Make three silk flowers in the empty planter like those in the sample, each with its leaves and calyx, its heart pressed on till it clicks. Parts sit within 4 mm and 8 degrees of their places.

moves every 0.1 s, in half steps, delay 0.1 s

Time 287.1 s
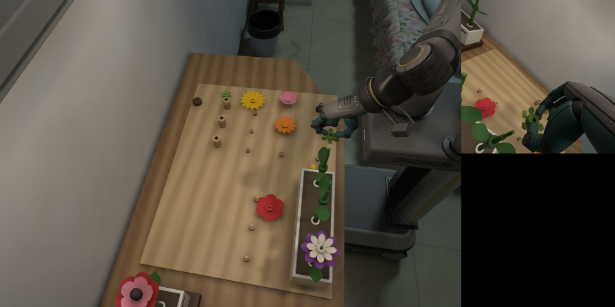C558 R539646348497600497404498527006t515525591i515551592m505537553e611594409

hold
R498504500500500500500
hold
R499500502
hold
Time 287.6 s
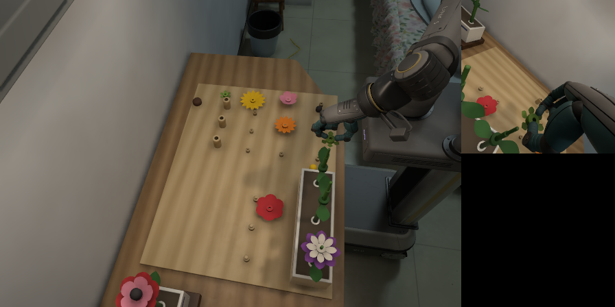C558 R539648348497600497404498527006t515525591i515551592m505537553e611594409

R500508502498500500500
R503520497496498501500
R505532497497496503500
R504536499
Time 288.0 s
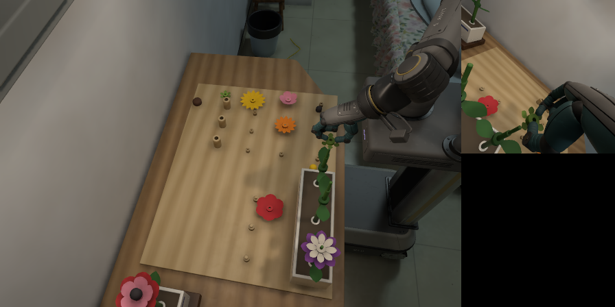C558 R539652347496600496403498526006t515525591i515551592m505537553e611594409

R500534502
R499530502
R499522502
hold
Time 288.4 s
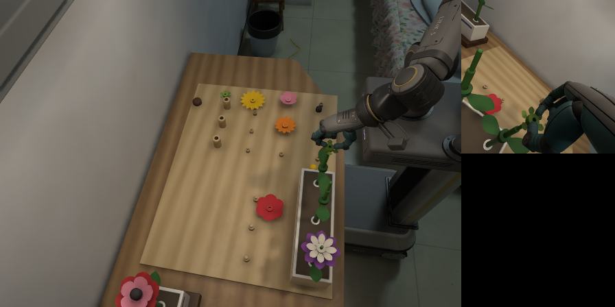C558 R539656347496600495403497525006t515525591i515551592m505537553e611594409

hold
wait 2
R499508502
R499516502
R499530502
